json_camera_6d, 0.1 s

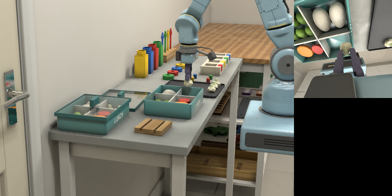R 148 -77 1776, 0 96 27, 31 -26 92, 16. Base. Camera 516, 0 -96 -28
{"arm": {"position": [0.148, -0.077, 1.776], "rotation": [-0.952, -0.087, 0.293, 0.306, -0.259, 0.916], "gripper": 0.016}, "base": [0.000, 0.000, 0.000]}

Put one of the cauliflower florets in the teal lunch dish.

{"arm": {"position": [0.141, -0.075, 1.769], "rotation": [-0.952, -0.088, 0.292, 0.305, -0.257, 0.917], "gripper": 0.015}, "base": [0.000, 0.000, 0.000]}
